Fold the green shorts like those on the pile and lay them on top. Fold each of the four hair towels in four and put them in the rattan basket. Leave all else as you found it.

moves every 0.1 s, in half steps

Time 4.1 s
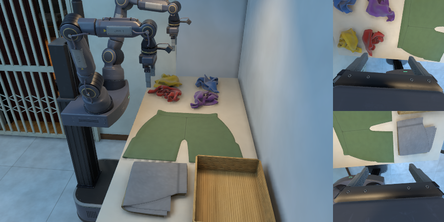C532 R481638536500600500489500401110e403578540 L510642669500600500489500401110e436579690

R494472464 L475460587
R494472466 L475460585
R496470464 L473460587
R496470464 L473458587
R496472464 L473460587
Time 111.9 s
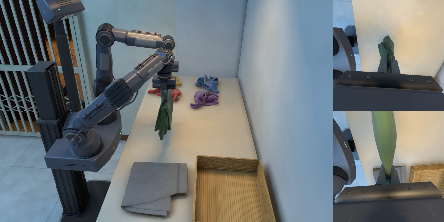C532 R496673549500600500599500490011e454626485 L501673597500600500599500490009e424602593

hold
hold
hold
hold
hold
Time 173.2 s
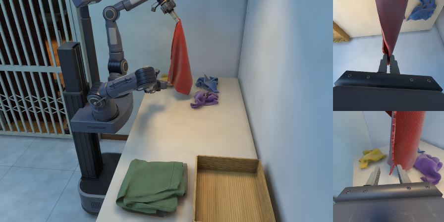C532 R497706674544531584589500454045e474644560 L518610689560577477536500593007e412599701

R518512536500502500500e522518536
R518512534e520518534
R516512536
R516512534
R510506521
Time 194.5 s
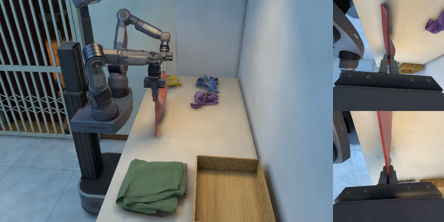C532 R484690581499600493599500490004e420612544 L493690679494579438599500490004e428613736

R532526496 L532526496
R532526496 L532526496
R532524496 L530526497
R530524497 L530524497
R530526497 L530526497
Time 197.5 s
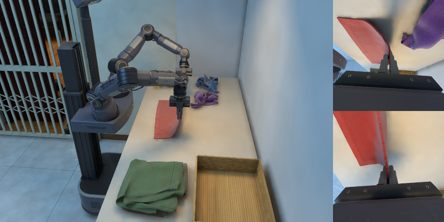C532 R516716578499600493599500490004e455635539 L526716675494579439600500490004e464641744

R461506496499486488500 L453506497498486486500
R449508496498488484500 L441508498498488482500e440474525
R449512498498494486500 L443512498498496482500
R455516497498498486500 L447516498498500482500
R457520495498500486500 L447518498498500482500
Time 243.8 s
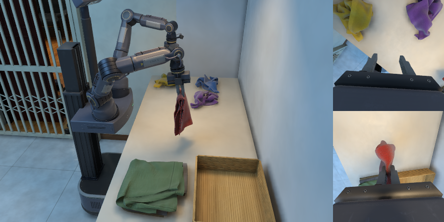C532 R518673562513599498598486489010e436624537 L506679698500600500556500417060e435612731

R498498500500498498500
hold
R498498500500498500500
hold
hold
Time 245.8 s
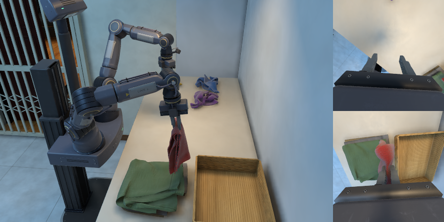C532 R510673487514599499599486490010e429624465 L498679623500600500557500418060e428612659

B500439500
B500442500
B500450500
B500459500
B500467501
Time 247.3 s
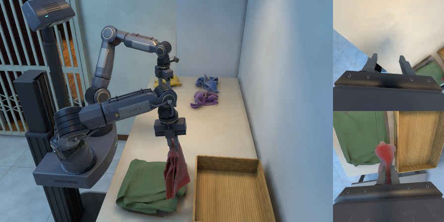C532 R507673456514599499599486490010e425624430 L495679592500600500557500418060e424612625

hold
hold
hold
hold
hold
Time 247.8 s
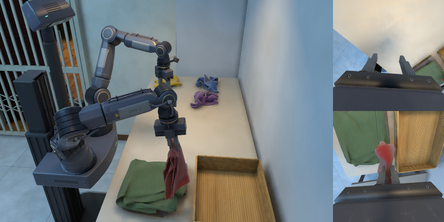C532 R507673456514599499599486490010e425624430 L495679592500600500557500418060e424612625

hold
hold
hold
hold
hold
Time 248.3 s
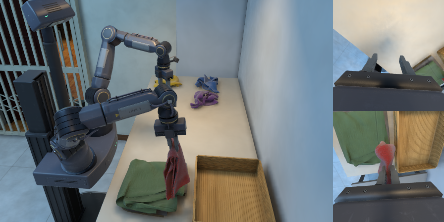C532 R507673456514599499599486490010e425624430 L495679592500600500557500418060e424612625

hold
hold
hold
hold
hold
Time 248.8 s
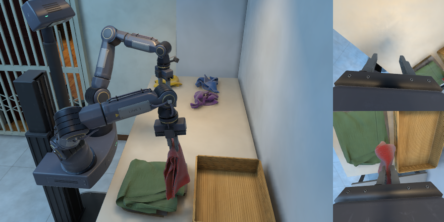C532 R507673456514599499599486490010e425624430 L495679592500600500557500418060e424612625

hold
hold
hold
hold
hold
hold
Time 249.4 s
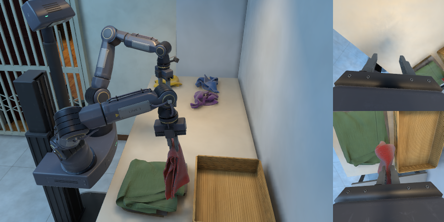C532 R507673456514599499599486490010e425624430 L495679592500600500557500418060e424612625

hold
R531496487499498488500
R563496471498498478500
R582496463497500472500
R585494465497500470500
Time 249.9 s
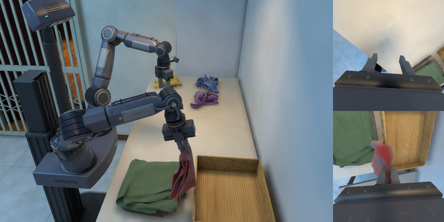C532 R519673450527596497596473490010e428626430 L495679592500600500557500418060e424612625

R583492465497500470500
R581492465497500470500e527528491
R581492465497500470500
R583496465499500470500
R580502475499500472500
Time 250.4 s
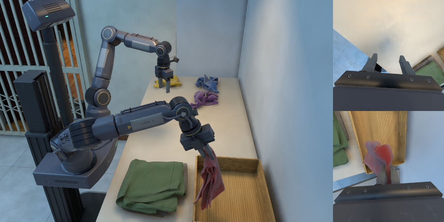C532 R541672441549587496587451491010e435633428 L495679592500600500557500418060e424612625

R577510487497500470500
R576514494497500470500
R576514494497500470500
R576514494497500472500e534536500
R576514494497500470500e538540500
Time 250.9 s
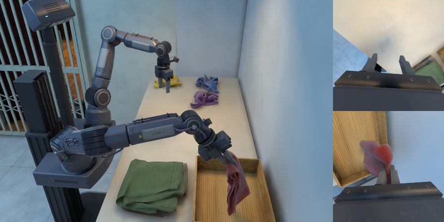C532 R561676439568573493573432493010e443640429 L495679592500600500557500418060e424612625

R576514494497500470500
R572516494497500472500
R558524498500500478500
R538534498500500486500
R528540497499500492500
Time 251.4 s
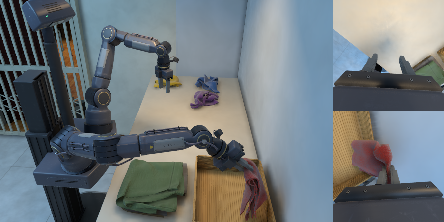C532 R576683437579560493560420494010e451649430 L495679592500600500557500418060e424612625

R526542497499500494500
R526542499499500494500
R524538499499500494500
R514524498
R504506500
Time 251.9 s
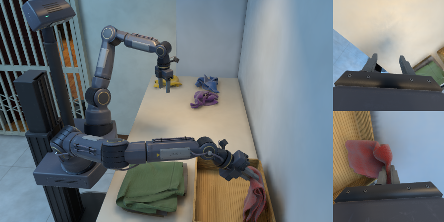C532 R582693437581558492558418494010e456656432 L495679592500600500557500418060e424612625

hold
R498496500500500498500
R498498500
hold
hold
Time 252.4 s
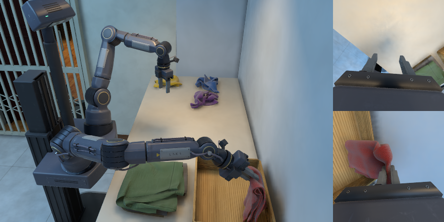C532 R582693437581558492557418494010e456656432 L495679592500600500557500418060e424612625

hold
hold
hold
hold
R498496500500502498500
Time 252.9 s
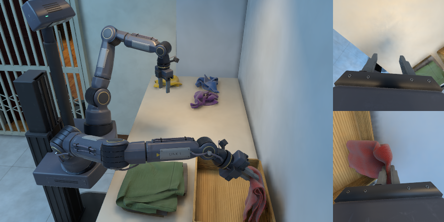C532 R582693437581558492557418494010e456656432 L495679592500600500557500418060e424612625

hold
R498498500500500498500
R498498500
hold
hold
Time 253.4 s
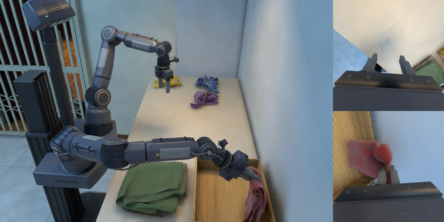C532 R582693437581558492557418494010e456656432 L495679592500600500557500418060e424612625

hold
hold
hold
hold
hold
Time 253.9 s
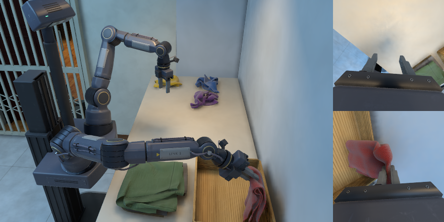C532 R582693437581558492557418494010e456656432 L495679592500600500557500418060e424612625

hold
hold
hold
hold
hold
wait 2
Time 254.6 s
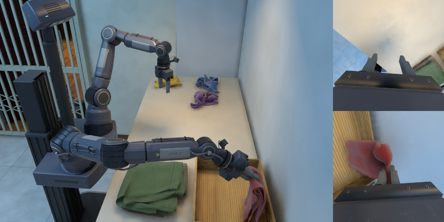C532 R582693437581558492557418494010e456656432 L495679592500600500557500418060e424612625

R502506498
R507514493
R511520491
R507518493
R496518496
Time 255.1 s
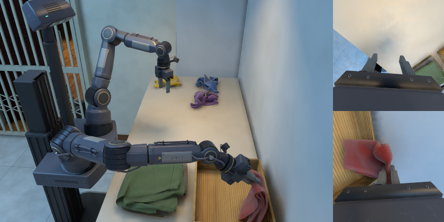C532 R584696435581558492557418494010e458659432 L495679592500600500557500418060e424612625

R482518500500500502500e491506487
R474518501500500504500
R474520503500500504500
R474520505500500504500
R474522503500500504500
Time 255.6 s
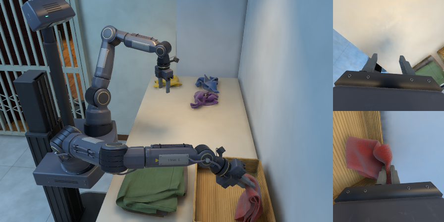C532 R579702436579560492560420494010e455658429 L495679592500600500557500418060e424612625

R472524503501500506500
R468528504501500510500
R468528504501500512500
R468530502501500510500
R468530504501500510500
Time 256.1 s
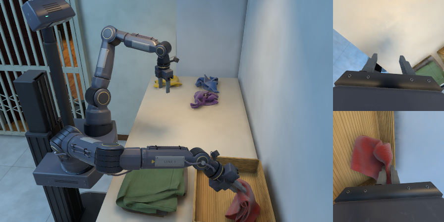C532 R571710436574566493566425493010e452656426 L495679592500600500557500418060e424612625

R468530504501500512500
R468530504501500512500
R466532504502500514500e495508490
R466532504502500518500
R466534506502500522500
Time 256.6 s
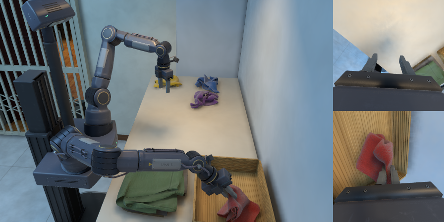C532 R563718437566574493574433492010e450657424 L495679592500600500557500418060e424612625

R466534504503500524500
R466534504503500524500
R466534504503500524500
R466534504503500524500
R466532504501500528500
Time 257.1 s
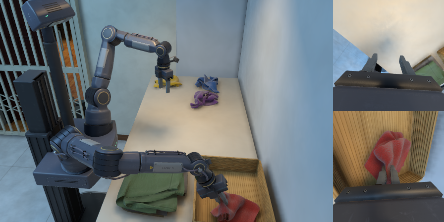C532 R555727438550586495586449491010e451659425 L495679592500600500557500418060e424612625

R468532504502500532500
R470530505504500534500
R472528503504500534500
R480518502502500522500
hold
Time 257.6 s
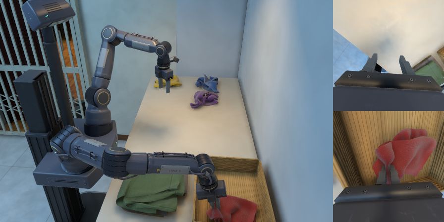C532 R549735439527596498596473490010e457663429 L495679592500600500557500418060e424612625

R496498498498500502500
hold
hold
hold
R508474499500500496500
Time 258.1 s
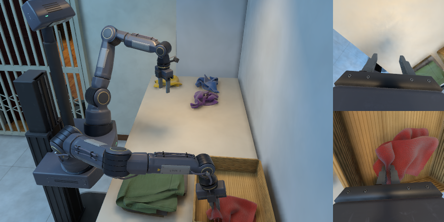C532 R549735439526597497596474490010e457663429 L495679592500600500557500418060e424612625

R516450498499500492500e498492502
R522436500499500490500e494484505
R520440498499500490500e497482506
R522436500501500488500e497480506
R520438498501500488500
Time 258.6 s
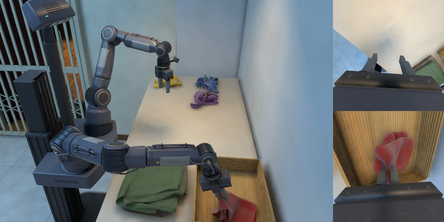C532 R555719438535594497593465490010e456659430 L495679592500600500557500418060e424612625

R518430498499500488500
R516422498498500486500
R514418500498500484500
R514416498498500484500
R514416498498500486500
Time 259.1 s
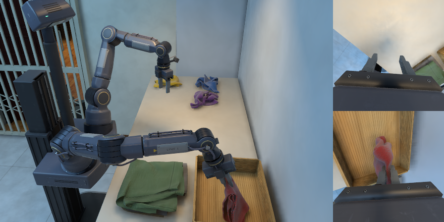C532 R559699438546589496588454491010e454651432 L495679592500600500557500418060e424612625

R512420501500502486500
R503426512505512491500e499480512
R493432525512522497500
R486436534514528500500
R483438532516530500500
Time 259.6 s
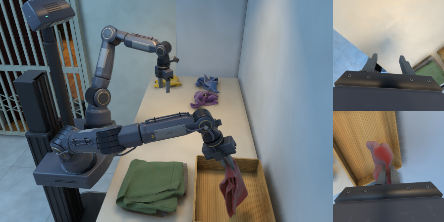C532 R559682443548587495584452474010e453644436 L495679592500600500557500418060e424612625

R485438532516530500500
R486442534516530502500
R486462542516530502500
R490484551516532502500
R492496557516534502500
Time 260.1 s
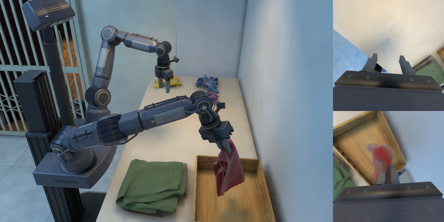C532 R556672453546589495574459446010e454638442 L495679592500600500557500418060e424612625

R492496557517534504500
R490496555517534504500
R490496557519534504500e515500525
R490496557516534502500e515500525
R490496557516534502500
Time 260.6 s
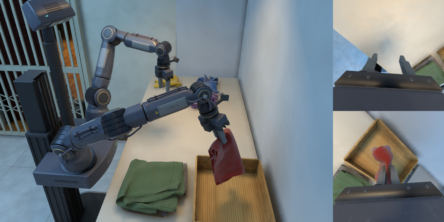C532 R554672468541591495555470422010e456636449 L495679592500600500557500418060e424612625

R490498559516534502500
R490496557517534504500
R492496557517534504500
R492496557518532502500
R499502561521530504500
